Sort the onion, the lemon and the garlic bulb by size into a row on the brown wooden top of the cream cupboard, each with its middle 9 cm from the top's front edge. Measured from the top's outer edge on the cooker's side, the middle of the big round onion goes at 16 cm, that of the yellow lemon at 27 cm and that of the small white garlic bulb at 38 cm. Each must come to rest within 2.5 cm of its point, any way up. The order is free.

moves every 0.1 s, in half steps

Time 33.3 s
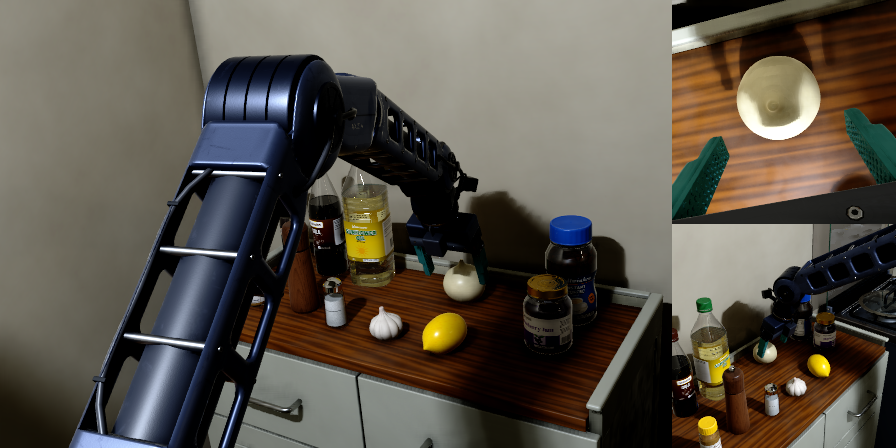C521 R538648553519594528583500445092e483540429

R530568544
R522550534
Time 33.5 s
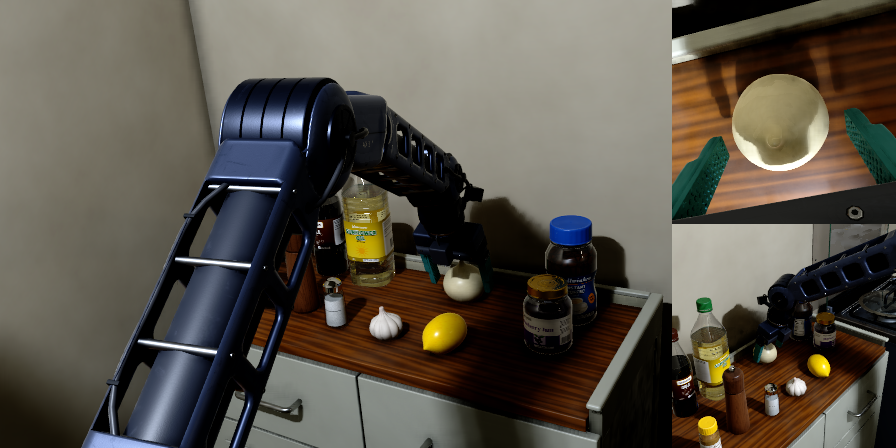C521 R540654557519594528583500445092e485547433

R516536524
hold
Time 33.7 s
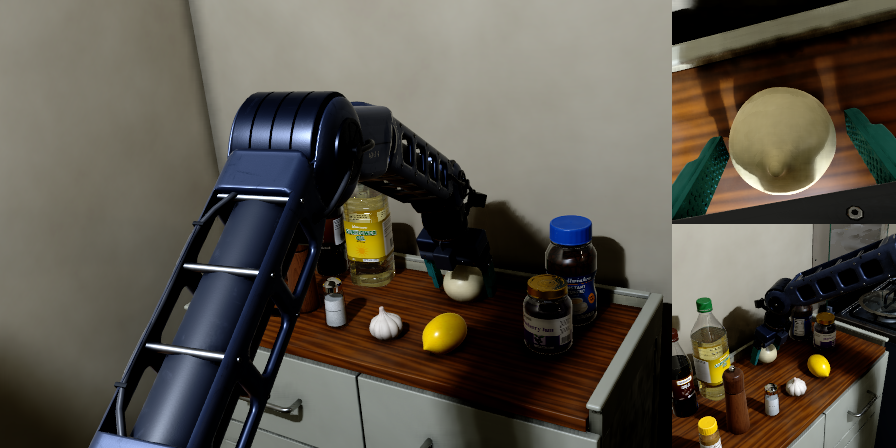C521 R541656559519594528583500445092e486550436

hold
hold
R500500500500500500473
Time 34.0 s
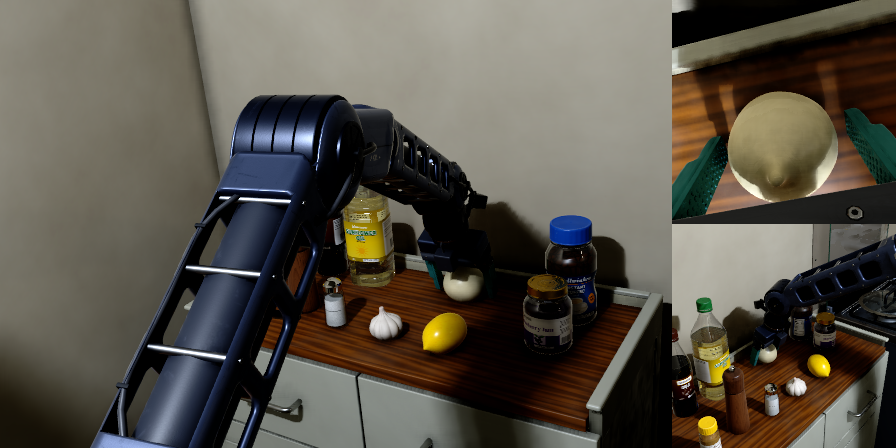C521 R541657559519594529583500445092e487551436

hold
R500500500
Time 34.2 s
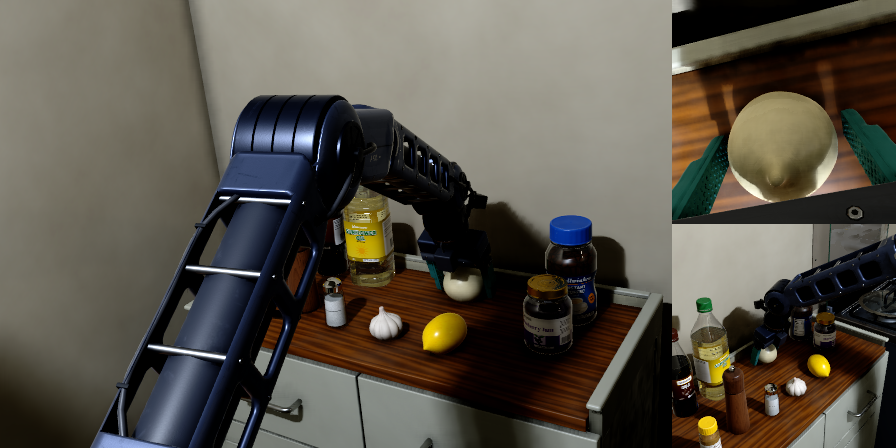C521 R541657559519594529583500445076e487551436

hold
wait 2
R500498500
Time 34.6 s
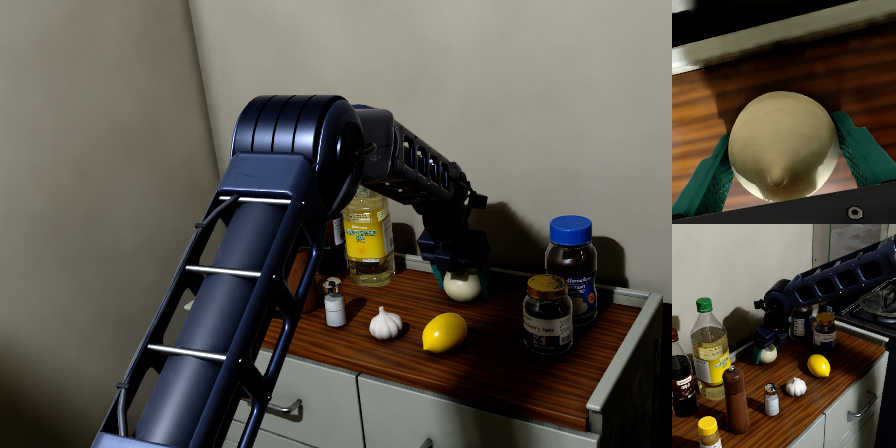C521 R541657559519594529583500445073e487552436

R500484500500500500490
R500466498
